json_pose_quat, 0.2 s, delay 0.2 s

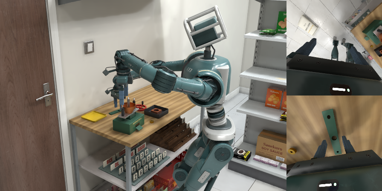R 598 -386 36, 0 -1 -100, 78 -62 0, 50. L 442 238 354, 0 0 -100, 0 -100 0, 110. Base. Camera 184 1636 904, 11 -93 -35, -99 -11 0
{"right": {"position": [0.598, -0.386, 0.036], "rotation": [0.003, 0.900, 0.435, -0.004], "gripper": 0.050}, "left": {"position": [0.442, 0.238, 0.354], "rotation": [0.000, -1.000, 0.000, 0.000], "gripper": 0.110}, "base": [0.000, 0.000, 0.000]}

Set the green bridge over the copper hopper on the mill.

{"right": {"position": [0.599, -0.386, 0.020], "rotation": [0.004, 0.900, 0.435, -0.003]}}
